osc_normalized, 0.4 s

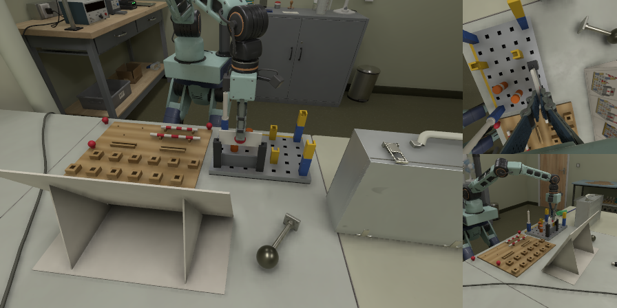R 535 363 154, 0 0 -100, 99 16 0, 5. Base. Camera 1093 473 533, -76 -18 -63, -26 97 3

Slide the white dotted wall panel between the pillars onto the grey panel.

[0.000, 0.000, -0.062, 0.000, 0.000, 0.000, 1.00, 0.000, 0.000, 0.000]
